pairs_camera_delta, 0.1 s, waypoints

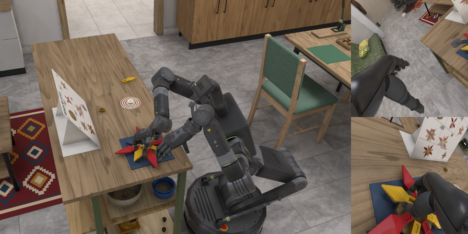R -173 162 1792, -5 77 64, -92 -28 26, 8, tips 16 32 124, 16 64 125, 7 45 63, -10 43 56, -22 42 51. L -9 143 1436, -5 77 63, 98 -10 20, 96, tips 15 12 123, 21 -106 124, 4 -106 125, -13 -107 122, -28 -104 102. Base. Camera 2103, 5 -77 -63

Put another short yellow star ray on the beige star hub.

R: position x=+0 y=-1 z=+1 grip=-8 thumb thumb_x=+5 thumb_y=+33 thumb_z=-15 index index_x=+5 index_y=-33 index_z=-16 middle middle_x=+0 middle_y=-1 middle_z=+1 ring ring_x=+0 ring_y=+0 ring_z=+0 little little_x=+1 little_y=-1 little_z=+2 | L: position x=+0 y=+0 z=+0 rotation rx=-0.1 ry=+0.0 rz=+0.1 thumb thumb_x=+0 thumb_y=+0 thumb_z=+0 index index_x=+0 index_y=+0 index_z=+0 middle middle_x=+0 middle_y=+0 middle_z=+0 | base forward=+0 left=+0 turn_left=+0.0
